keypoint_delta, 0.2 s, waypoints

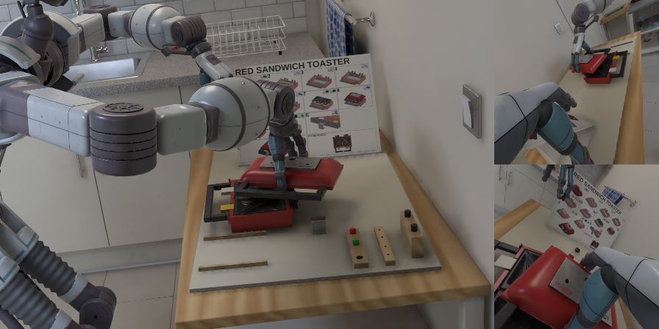R 33 651 1637, 6 100 -1, 30 0 95, 119, tips 22 -22 147, 30 136 149, 6 136 153. L -145 575 2006, 0 100 0, -73 0 68, 115, tips 22 10 153, 30 -125 155, 6 -126 155. Base. Camera 754, -4 35 93, 99 11 0

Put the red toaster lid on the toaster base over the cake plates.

R489498500479500507521500490t497513503i499486504m501487502 L500500500t500500500i500500500m500500500 B500500500
